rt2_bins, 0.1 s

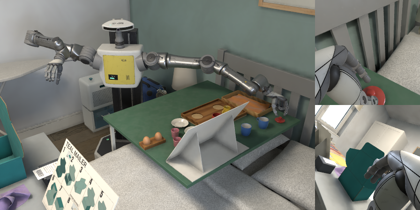R 497 -302 262, 58 -1 -81, 81 -2 58, 69, tips 12 8 134, 25 94 136, 7 93 135, -11 94 131. L 422 1048 51, 43 12 -90, 15 -99 -6, 17, tips 15 -27 134, 16 -74 136, 7 -47 80, -10 -43 72. Base. Camera 2108 469 978, -88 -9 -47, -10 100 -1

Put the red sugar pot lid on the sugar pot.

0 128 128 128 128 128 128 85 128 128 128 128 128 128 128 128 128 128 128 128 127 128 127 128 128 128 213 128 128 128 128 128 128 128 128 128 128 128 128 128 128 128
